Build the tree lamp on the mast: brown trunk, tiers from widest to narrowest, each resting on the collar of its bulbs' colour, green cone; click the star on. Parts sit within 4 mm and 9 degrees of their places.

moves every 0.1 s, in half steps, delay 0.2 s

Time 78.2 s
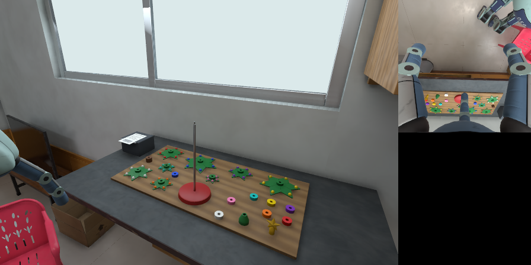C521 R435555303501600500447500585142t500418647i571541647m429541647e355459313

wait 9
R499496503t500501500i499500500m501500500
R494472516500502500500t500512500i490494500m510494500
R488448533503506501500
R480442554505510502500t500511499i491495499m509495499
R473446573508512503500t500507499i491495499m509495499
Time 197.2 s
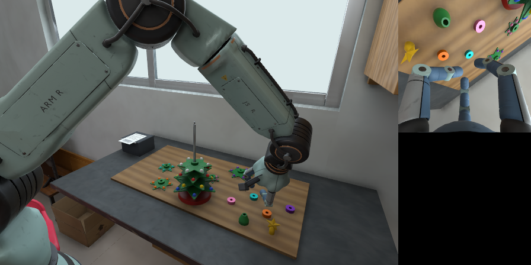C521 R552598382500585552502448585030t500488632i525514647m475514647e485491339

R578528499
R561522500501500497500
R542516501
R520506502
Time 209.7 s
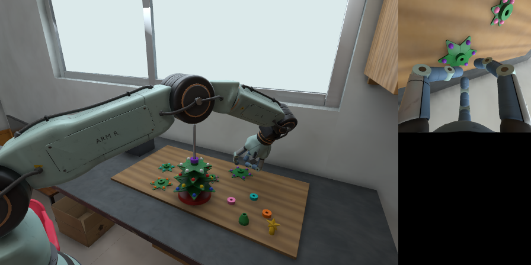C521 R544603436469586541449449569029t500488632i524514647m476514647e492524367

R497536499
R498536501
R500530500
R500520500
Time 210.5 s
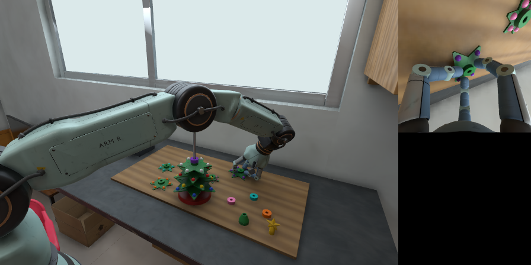C521 R544613436469586541448449568029t500488632i524514647m476514647e493530368

Ri497499501m503498500
hold
Ri497498500m503498500
Ri496497499m504498500
Ri496497499m504498500
Ri496498499m504498499
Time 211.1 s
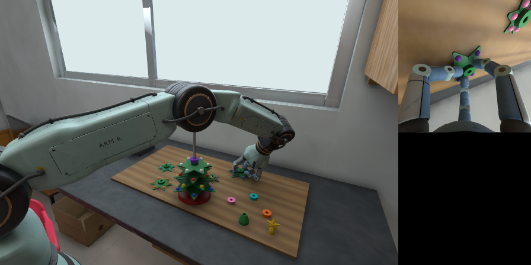C521 R544613436469586541448449568025t500488632i522513648m479512647e493530368

Ri496498499m504498499
Rm505497498
Ri496499500
Rm506498498
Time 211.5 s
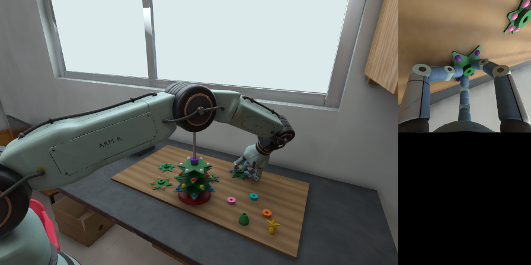C521 R544613436469586541448449568021t500488632i519511647m481511647e493530368

Ri495500500
Ri493500498m506500498
Ri492500497m507500498
hold
R500502500
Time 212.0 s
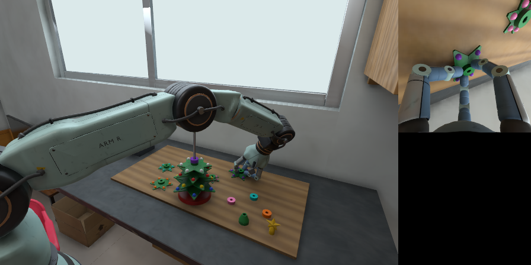C521 R544613436469586541448449568020t500488632i519511648m482510647e493530368

R500504500m506500498
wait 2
R500498500i494499498m506499498
R500492500
R497480499
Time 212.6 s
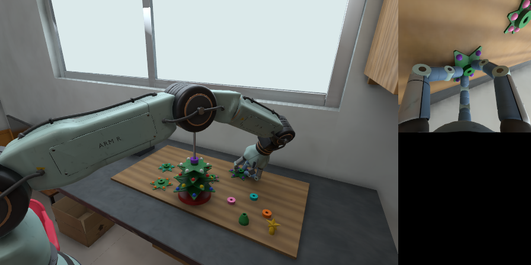C521 R544613436469586541448448568020t500488632i519512648m482510647e493529368

R496466495
R492450486
R486436478
R477422467
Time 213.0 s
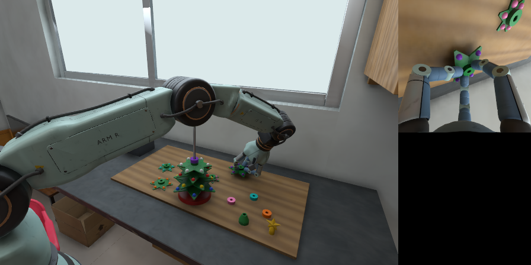C521 R543606435469586541448449568020t500488632i519512648m482510647e492523366

R469416459501502502500
R465414454
R462418453498502501500
R462418453498502501500
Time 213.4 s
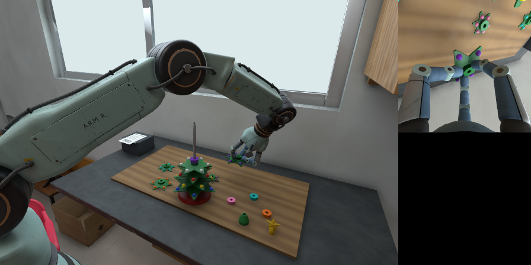C521 R538591428469585542449448568020t500488632i519512648m482510647e487508362

R462418453500502500500
R460418454501502502500
R459416457499502503500
R458418459498502501500
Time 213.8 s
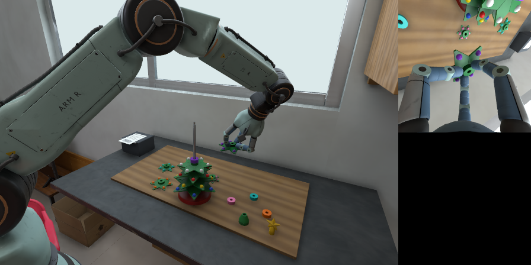C521 R528571416470585543450448570020t500488632i519512648m482510647e474486353

R456416460500504500500
R451418462501504502500
R446424467
R442438473501502502500
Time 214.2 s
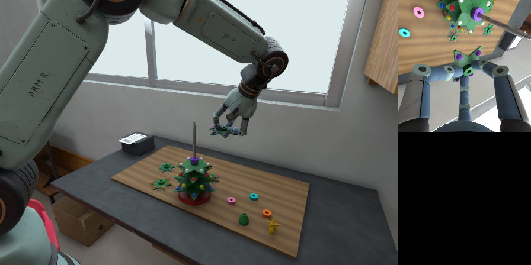C521 R518553407472585544453448571020t500488632i519512648m482510647e461473345

R438454479501504502500
R439476485
R444494492
R456506495
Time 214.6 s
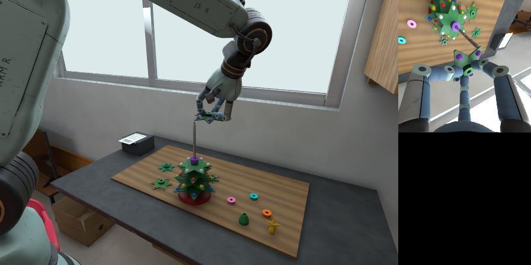C521 R505543403472585545455447572020t500488632i519512648m482510647e447465339

R468508496
R480506498
R493502499
hold
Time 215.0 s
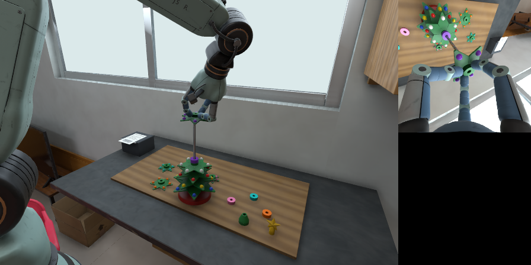C521 R498544402472585545455447572020t500488632i519512648m482510647e441463337

hold
hold
R500504500
R499510498497500499500
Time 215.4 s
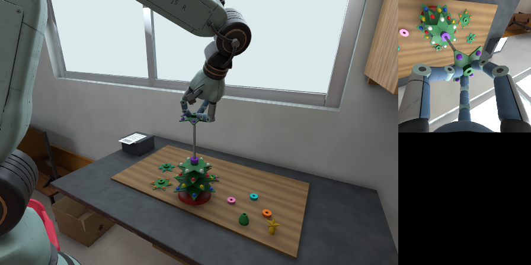C521 R498544402472585545455447572020t500488632i519512648m482510647e441463338

R499512498
R500510500
R500510500
R500512500
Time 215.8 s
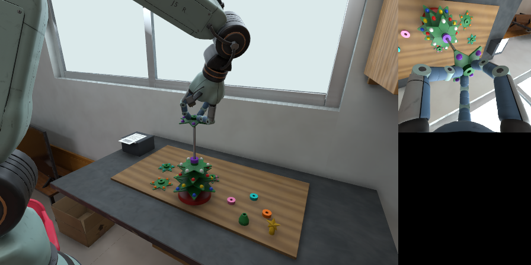C521 R498546402472585544454448572020t500488632i519512648m482510647e442463338

R500512500
R500510500
R500510500
R499510498
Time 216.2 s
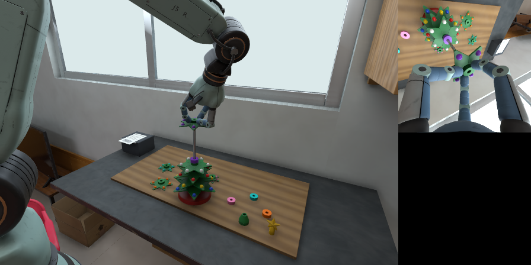C521 R498549402472585544454448572020t500488632i519512648m482510647e443464338

R499508498
hold
hold
hold
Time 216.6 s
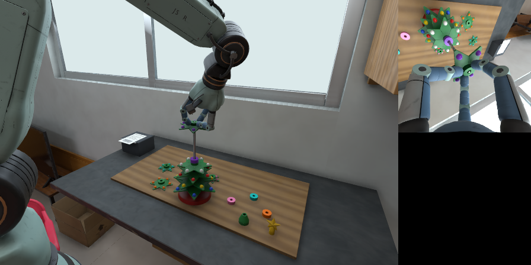C521 R498550401472585544454448572020t500488632i519512648m482510647e443464338

R500522500
R500546500
R500576500
R500592500
R500590500
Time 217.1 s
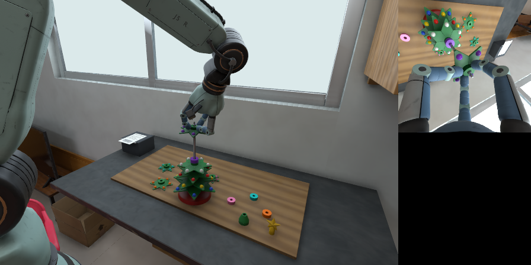C521 R498557401472585544454448572020t500488632i519512648m482510647e446465340

R500576500
R499554498
R500532500
R500514500
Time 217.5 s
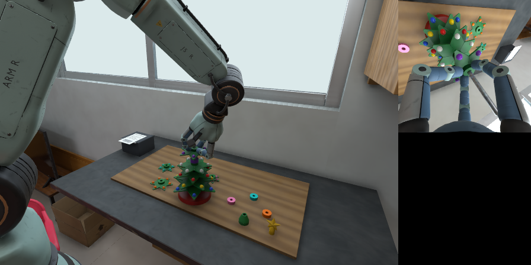C521 R498575402472585544454448572020t500488632i519512648m482510647e454469344

R500504500
hold
hold
Ri503502500m497501500
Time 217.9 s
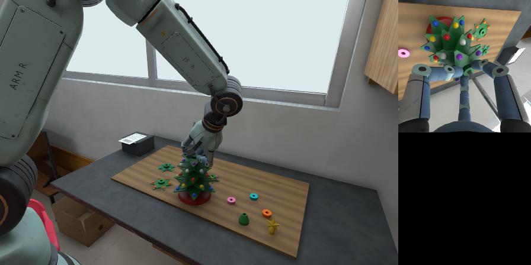C521 R498578401472585544454448572020t500488632i519512648m482510647e455470344

hold
Rm498502499
Ri503501499m498502499
Rm497502500
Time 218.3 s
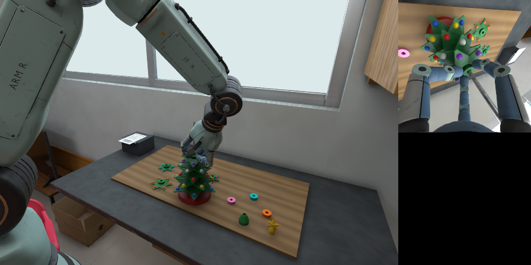C521 R498578401472585544454448572024t500488632i521513648m480511646e454470344

Ri503501500m496503501
Ri502501500
hold
hold
R506496493
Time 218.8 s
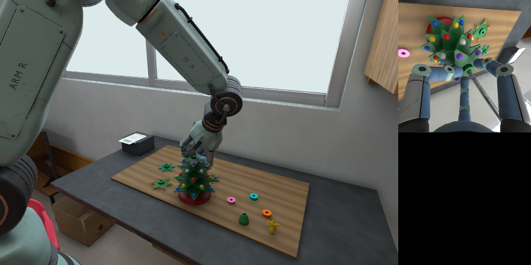C521 R498578401472585544454448572029t500488632i524514647m476514647e454470344

R514490483
R534486472500498500500
R553486466500496500500
R578496464500492500500
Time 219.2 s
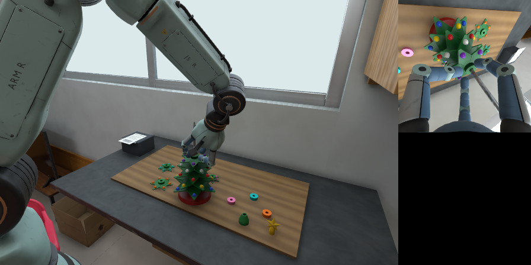C521 R501576398472585544454448572029t500488632i524514647m476514647e455470343

R595510463500488500500
R601528467500488500500
R598544469500488500500
R592556471500488500500
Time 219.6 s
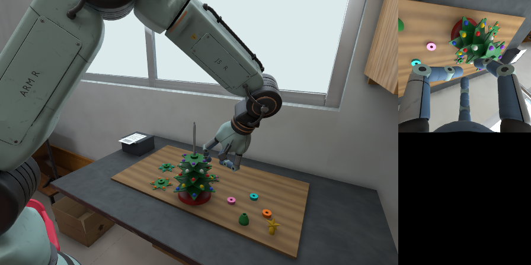C521 R520578390469585542449448568029t500488632i524514647m476514647e469478343

R588562471499490498500
R585568470499492498500
R579568472499492498500
R571566473499494498500
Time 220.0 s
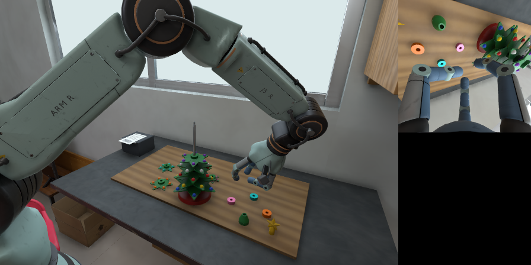C521 R539591383465585538443448564029t500488632i524514647m476514647e487495342

R560556478501496497500
R545542483502496499500
R532530488
R515516495499500498500
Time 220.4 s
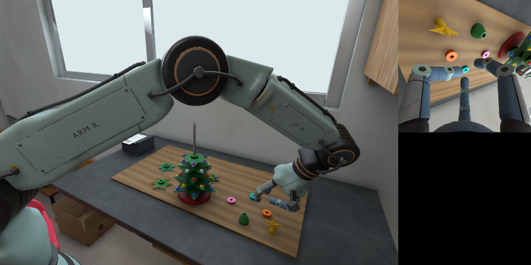C521 R552603378463585537440448561029t500488632i524514647m476514647e498512340

hold
hold
R500500500
hold
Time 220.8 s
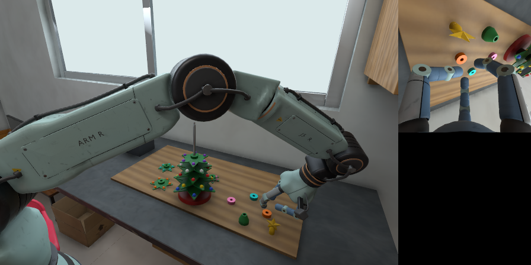C521 R554605378464586537440449561029t500488632i524514647m476514647e500514340

R500506500
R500518500
R500530500
R500538500
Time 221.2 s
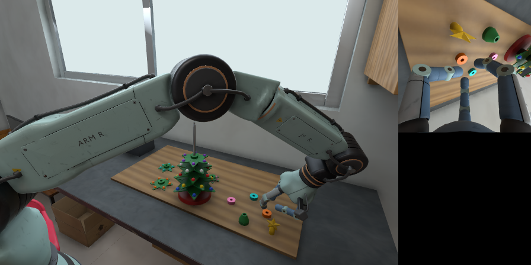C521 R554607377464586537440449561029t500488632i524514647m476514647e500515340

R500534500
R500526500
R500516500
hold
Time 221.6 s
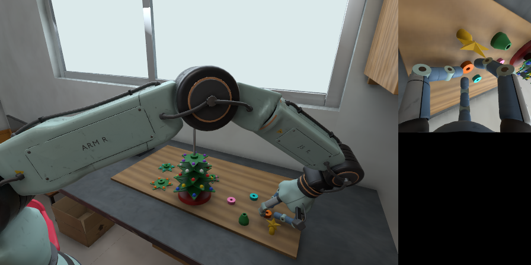C521 R554614377464586537440449561029t500488632i524514647m476514647e502519340

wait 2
Ri497498501m503498501
hold
Ri497498500m504498500
Ri495497499m505497499
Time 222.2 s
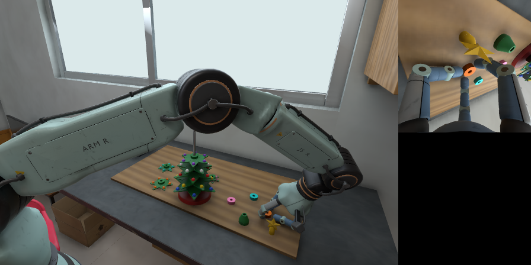C521 R554614377464586537440449561028t500488632i523514647m477514648e502519340

Ri495497499m505497499
hold
Ri496497499m505497499
Ri495498499m506497498
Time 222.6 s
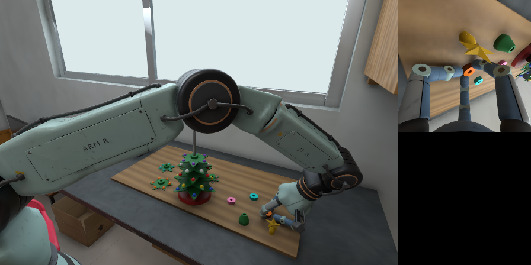C521 R554614377464586537440449561021t500488632i519511647m481511647e502519340

Rm507497498
Ri494499499m508497497
Ri493499498m508498497
Ri491499497m508499497
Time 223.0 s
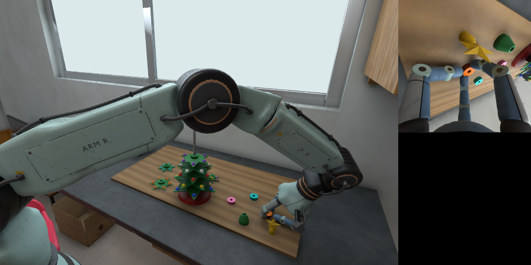C521 R554614377464586537440449561020t500488632i519510647m482510647e502519340

hold
R500498500
R500492500
R498480501
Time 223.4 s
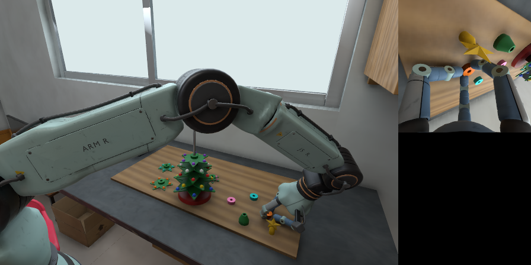C521 R554614377464586537440449561019t500488632i519510647m482509647e502519340

R496466502500502500500
R488448503500506500500
R479434507500508500500
R466420513501514502500
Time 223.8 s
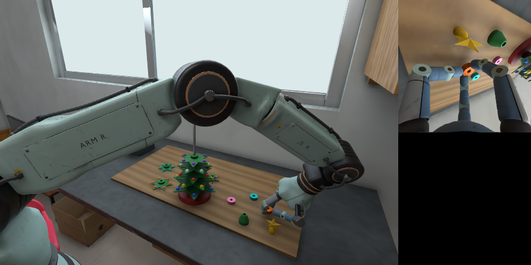C521 R553607378465586537441449563019t500488632i519510647m482509647e499513340

R457412516501518502500
R449412518500520500500
R445414519500522500500
R442418521501524502500
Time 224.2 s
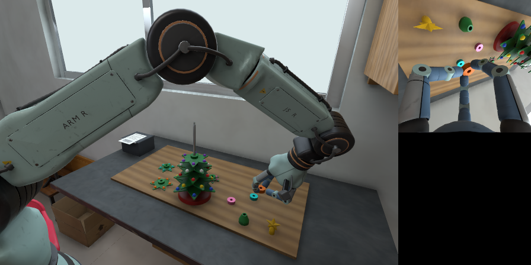C521 R545589381470586542450449569019t500488632i519510647m482509647e488495340

R442420521501524502500
R439420524501524502500
R437424525501524502500
R434424524501526502500
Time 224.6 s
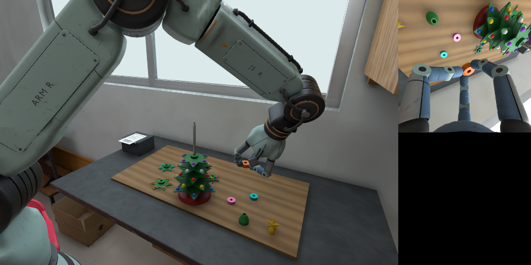C521 R532571386478585547464448577019t500488632i519510647m482509647e470478339

R432426525500526500500
R429428527500526500500
R427432527501526502500
R424438531501526502500
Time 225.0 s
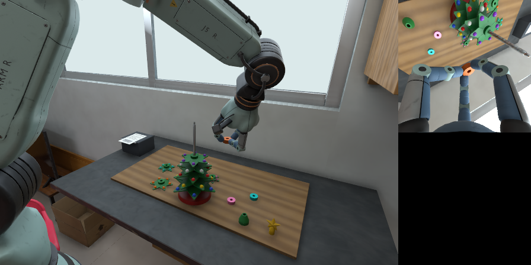C521 R518555392488585551480448583019t500488632i519510647m482509647e449466337

R424448531501524502500
R429464528500522500500
R442480523500518500500
R461494517501510502500
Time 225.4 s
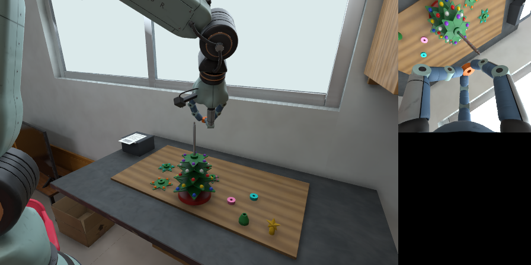C521 R502544398498585553496447585019t500488632i519510647m482509647e429460332

R479502511501506502500
R492504506
R498500501
hold
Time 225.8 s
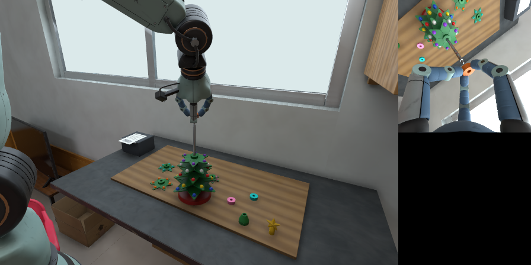C521 R496544401501585553501447585019t500488632i519510647m482509647e424459329

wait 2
R500504500
R502510499
R502512499
R500510500
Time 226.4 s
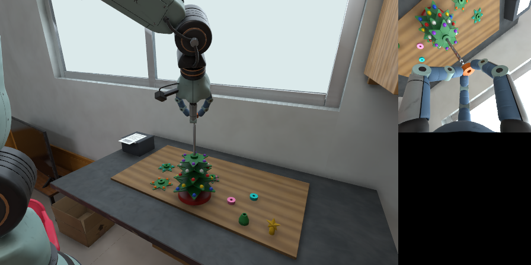C521 R496544401500585553501447585019t500488632i519510647m482509647e425459330

R499510498
R499510498
R500512500
R500510500
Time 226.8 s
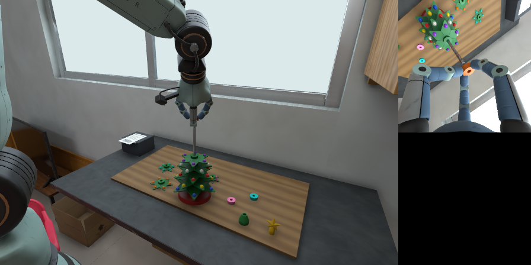C521 R496546401500585553501447585019t500488632i519510647m482509647e425459330

R500510500
R500510500
R500510500
R500510500
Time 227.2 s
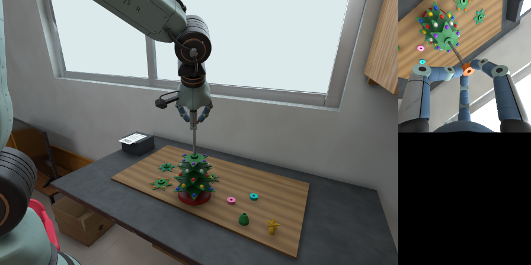C521 R496549401500585553501447585019t500488632i519510647m482509647e426459330

hold
R500502500
hold
hold
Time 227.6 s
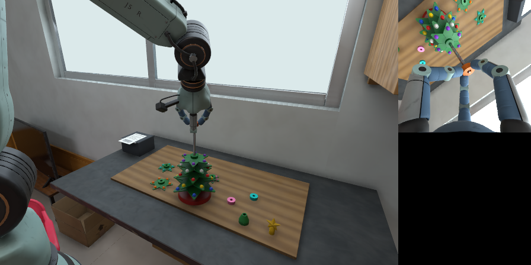C521 R496550401500585553501447585019t500488632i519510647m482509647e427459331

R500520500
R500542500
R500566500
R500582500
R500582500
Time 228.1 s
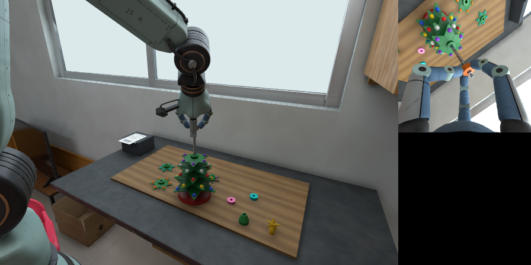C521 R496556401500585553501447585020t500488632i519510647m482509647e431460333

R500568500
R499548498
R499528498
R497514499
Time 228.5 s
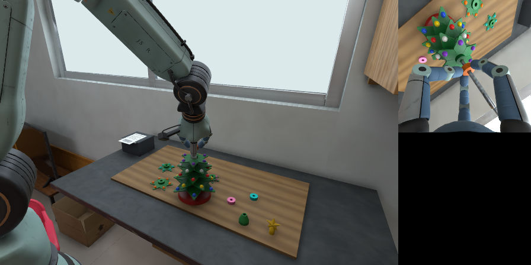C521 R496573401500585553501447585020t500488632i519510647m482509647e439462337

hold
hold
hold
Ri503502499m497502499
